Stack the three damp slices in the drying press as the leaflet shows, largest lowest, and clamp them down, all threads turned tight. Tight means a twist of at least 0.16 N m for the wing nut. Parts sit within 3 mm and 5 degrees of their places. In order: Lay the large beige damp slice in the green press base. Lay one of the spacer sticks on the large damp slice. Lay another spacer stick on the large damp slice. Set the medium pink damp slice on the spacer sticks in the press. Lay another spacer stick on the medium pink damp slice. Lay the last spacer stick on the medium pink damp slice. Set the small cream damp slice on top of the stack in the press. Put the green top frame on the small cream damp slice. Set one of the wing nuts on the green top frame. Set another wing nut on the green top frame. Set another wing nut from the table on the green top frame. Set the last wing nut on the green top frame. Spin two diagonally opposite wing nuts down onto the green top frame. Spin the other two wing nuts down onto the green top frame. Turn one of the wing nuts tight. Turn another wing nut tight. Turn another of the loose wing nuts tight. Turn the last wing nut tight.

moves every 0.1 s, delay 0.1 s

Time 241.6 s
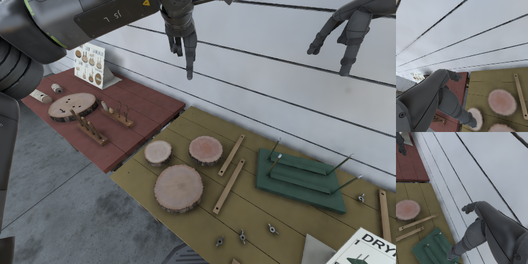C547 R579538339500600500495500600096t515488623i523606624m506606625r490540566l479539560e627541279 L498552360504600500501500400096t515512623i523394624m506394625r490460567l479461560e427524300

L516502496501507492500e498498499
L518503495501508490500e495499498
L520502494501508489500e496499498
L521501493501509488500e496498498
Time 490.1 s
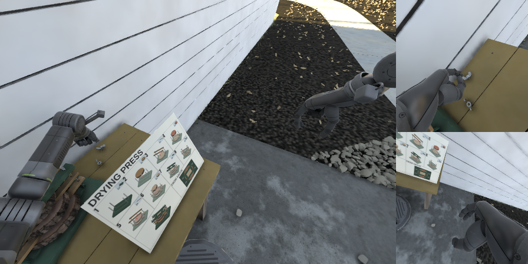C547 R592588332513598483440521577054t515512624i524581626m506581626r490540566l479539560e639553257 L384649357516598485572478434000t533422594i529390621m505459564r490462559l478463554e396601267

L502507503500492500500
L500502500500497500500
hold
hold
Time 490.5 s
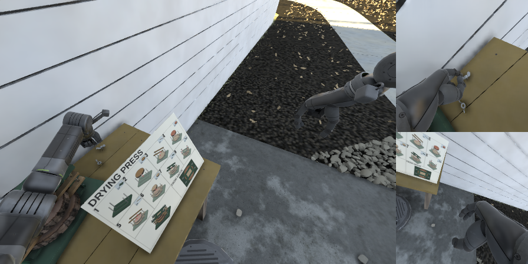C547 R592588332513598484440521577054t515512624i524581626m506581626r490540566l479539560e639553257 L385652359518597487578478442000t533422594i529390621m505459564r490462559l478463554e401602271

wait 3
L499499498
L498499498
hold
hold
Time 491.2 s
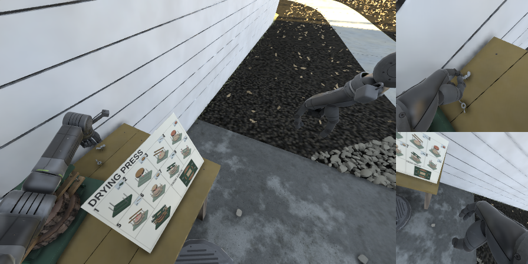C547 R592588332513598483440521577054t515512624i524581626m506581626r490540566l479539560e639553257 L385653359518597487578478441000t533422594i529390621m505459564r490462559l478463554e401602271

hold
L499507499
L499516500
L499522500
L499520500
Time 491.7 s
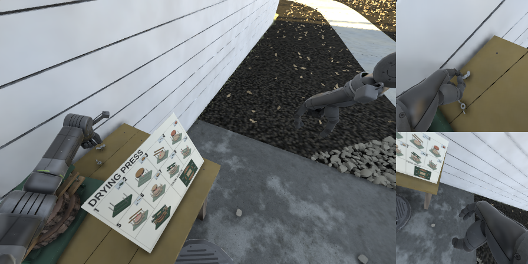C547 R592588332513598483440521577054t515512624i524581626m506581626r490540566l479539560e639553257 L384656359518597486578478442000t533422594i529390621m505459564r490462559l478463554e401603271

L499513499
L499506499
L499502499
L500501499
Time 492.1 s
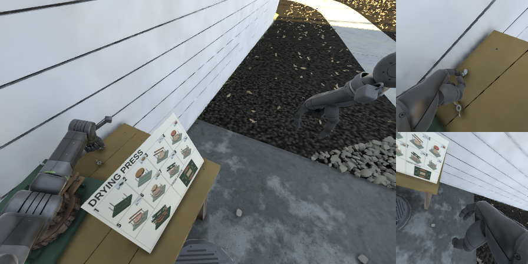C547 R592588332513598483440521577054t515512624i524581626m506581626r490540566l479539560e639553257 L384662359518597486578478442000t533422594i529390621m505459564r490462559l478463554e403604272

L500501499
L500501499
hold
hold
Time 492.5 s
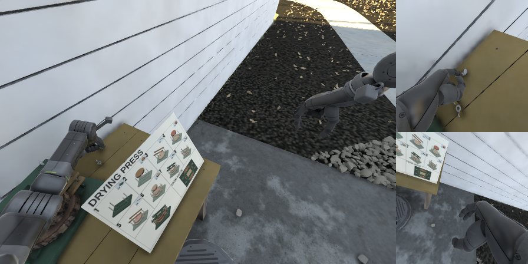C547 R592588332513598483440521577054t515512624i524581626m506581626r490540566l479539560e639553257 L384662359518598487578478441000t533422594i529390621m505459564r490462559l478463554e403604272

hold
L501500498
hold
L502500497
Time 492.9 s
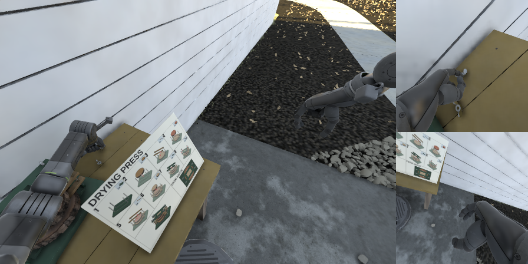C547 R592588332513598483440521577054t515512624i524581626m506581626r490540566l479539560e639553257 L385662359517598487578478441000t533422594i529390621m505459564r490462559l478463554e403604272

Li500501501
L502500497
L502500497i499502501
L502501497
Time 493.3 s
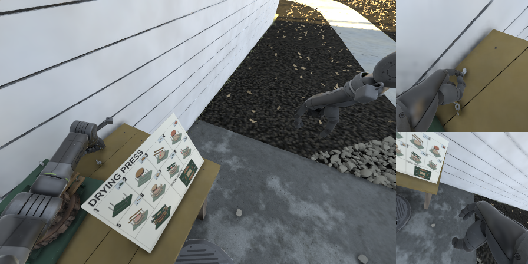C547 R592588332513598483440521577054t515512624i524581626m506581626r490540566l479539560e639553257 L385662358517598487578478441000t533422594i529388621m505459564r490462559l478463554e403605271

L502501498i499502501
L502500498i499503501
L502500498
L502501497
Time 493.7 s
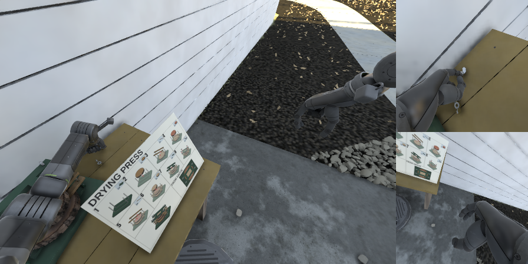C547 R592588332513598484440521577054t515512624i524581626m506581626r490540566l479539560e639553257 L386662358517598487578479441000t533422594i529389621m505459564r490462559l478463554e403605270

Li500503501
L501501497
L501501498
L502500498i500499500
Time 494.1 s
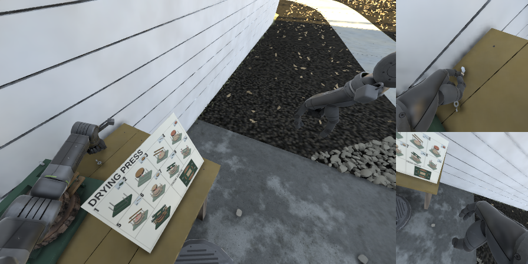C547 R592588332513598484440521577054t515512624i524581626m506581626r490540566l479539560e639553257 L387663357517598487578478441000t533422594i528393622m505459564r490462559l478463554e403606270

L502500498i500498499
L502500498
L502500498i501498499
L502499498
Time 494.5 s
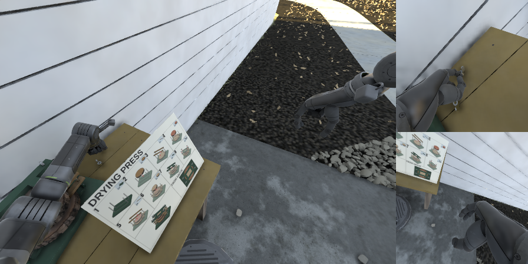C547 R592588332513598483440521577054t515512624i524581626m506581626r490540566l479539560e639553257 L388663356518597487578478442000t533422594i528391622m505459564r490462559l478463554e403606269

L502499498
L501499498
L501499498
L501497498
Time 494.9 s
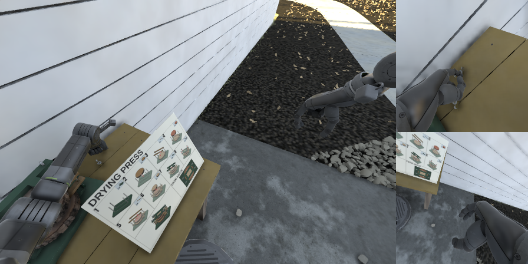C547 R592588332513598483440521577054t515512624i524581626m506581626r490540566l479539560e639553257 L389664356518597487578478442000t533422594i529390621m505459564r490462559l478463554e403607269

L501490498
L501482499
L500477499
L500478499
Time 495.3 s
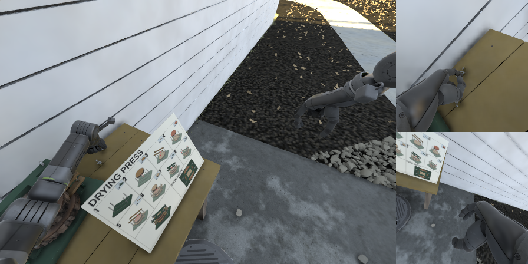C547 R592588332513598483440521577054t515512624i524581626m506581626r490540566l479539560e639553257 L389659356518598487578478442000t533422594i529390621m505459564r490462559l478463554e402607268

L499486499
hold
hold
L500499499
hold
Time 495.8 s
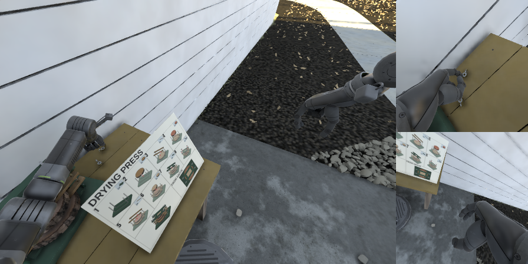C547 R592588332513598483440521577054t515512624i524581626m506581626r490540566l479539560e639553257 L389655356518597487578478441000t533422594i529390621m505459564r490462559l478463554e401605268

Lt500502502i499500500
Lt498515515i498501501m500502512r500500501
Lt493544530i496502502m500490540r500500502l500500501
Lt487571529i496504503m500459557r500500503l501500501
Lt486572514m501436546r500498506l501499504
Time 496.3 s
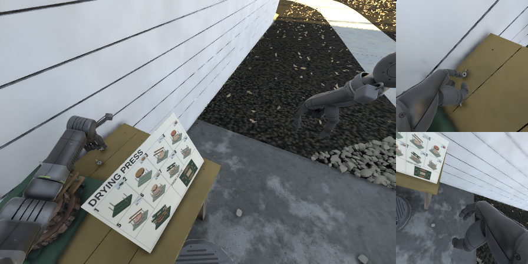C547 R592588332513598483440521577054t515512624i524581626m506581626r490540566l479539560e639553257 L389655356518597487578478441008t530448617i526391623m505459591r490462560l478463555e401605268

Lt488550500i498503501m501444521
Lt493526495m501471502
Lm501489499
Lt499504499r500499501l500499501
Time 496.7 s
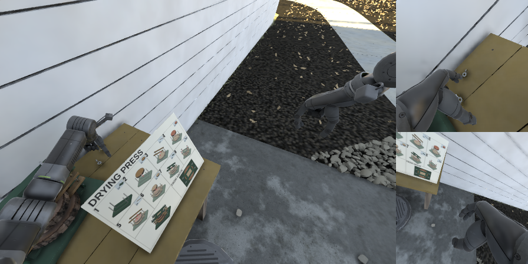C547 R592588332513598483440521577054t515512624i524581626m506581626r490540566l479539560e639553257 L389655356518597487578478441096t516510623i524395624m506397625r490460565l479462558e401605268

hold
hold
L500494499
L500489499
L499485500
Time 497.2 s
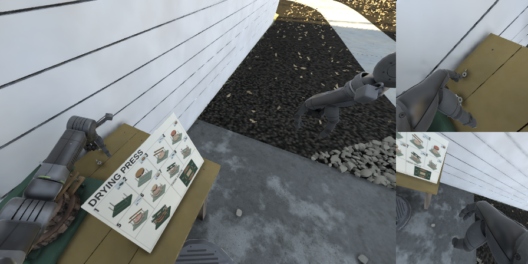C547 R592588332513598483440521577054t515512624i524581626m506581626r490540566l479539560e639553257 L389654356518597486578478441096t515512623i524395624m507394625r490460566l479461559e401605268

L499484499
L500484499
L500486499
hold
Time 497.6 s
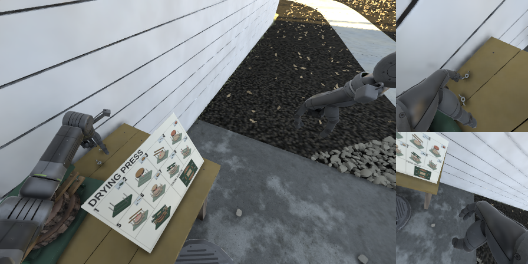C547 R592588332513598483440521577054t515512624i524581626m506581626r490540566l479539560e639553257 L389648356518598487578478441096t515512623i524395624m507394625r490460566l479461559e400604268

L499496499
hold
hold
hold
B502499500
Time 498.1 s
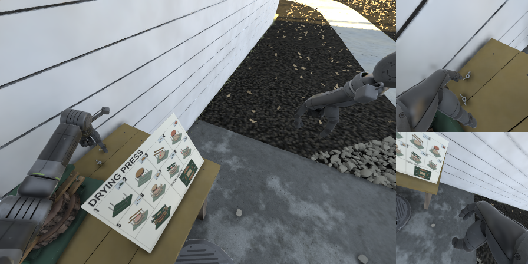C547 R592588332513598483440521577054t515512624i524581626m506581626r490540566l479539560e639553257 L389646356518597486578478441096t515512623i524395624m507394625r490460566l479461559e399603269

B512493500
B525486500
B533481500
B532482500
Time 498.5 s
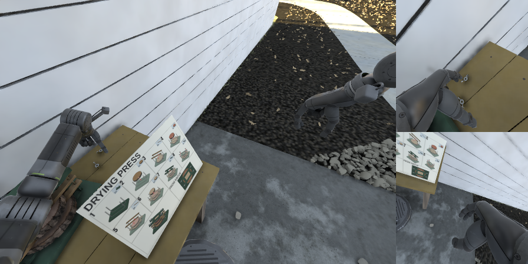C547 R593587333513598484440520577054t515512624i524581626m506581626r490540566l479539560e640553258 L389646357518598487578478441096t515512623i524395624m507394625r490460566l479461559e400603270

B523487500
hold
hold
hold
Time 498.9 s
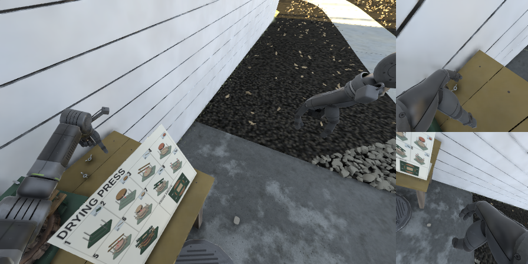C548 R591589330512598483440521577054t515512624i524581626m506581626r490540566l479539560e637553253 L388647353517597486578478442096t515512623i524395624m507394625r490460566l479461559e397603265

hold
hold
hold
hold
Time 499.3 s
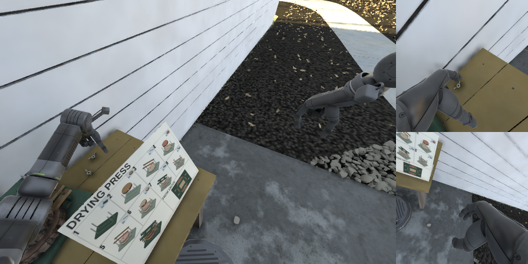C547 R592588332513598484440521577054t515512624i524581626m506581626r490540566l479539560e640553258 L389646356518597487578478441096t515512623i524395624m507394625r490460566l479461559e400603270

hold
hold
hold
hold
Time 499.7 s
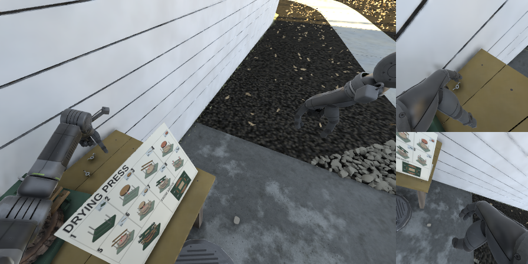C547 R592588332513598483440521577054t515512624i524581626m506581626r490540566l479539560e639553257 L389646355518597487578478441096t515512623i524395624m507394625r490460566l479461559e399603268

hold
hold
hold
hold
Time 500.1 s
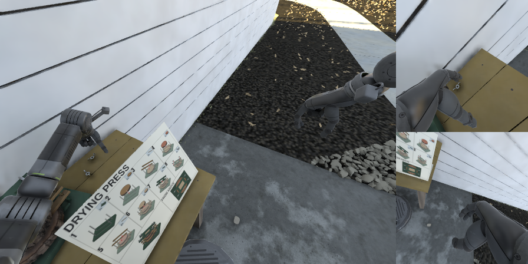C547 R592588332513598483440521577054t515512624i524581626m506581626r490540566l479539560e639553257 L389646356518597486578478441096t515512623i524395624m507394625r490460566l479461559e399603269

hold
hold
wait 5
L494502498501498502500t500495501i500503501m500502500
L487506498502494503500t500489501i500511501m500508500
